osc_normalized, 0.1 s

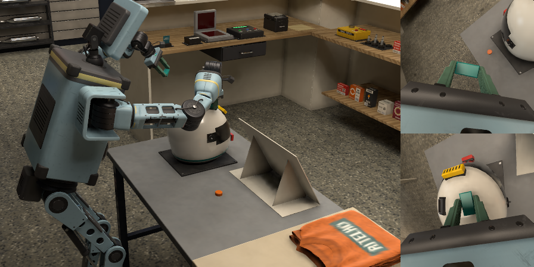R 632 -22 287, 19 30 -93, 0 -95 -31, 27. L 540 316 367, 61 -6 -79, -62 -65 -44, 47. Base. Camera -420 -1909 1139, 42 80 -42, 89 -46 0

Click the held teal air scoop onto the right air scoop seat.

[0.000, 0.000, 0.000, 0.000, 0.000, 0.000, 0.20, 0.000, 0.000, 0.000, 0.000, 0.000, 0.000, 0.40, 0.000, 0.000, 0.000]
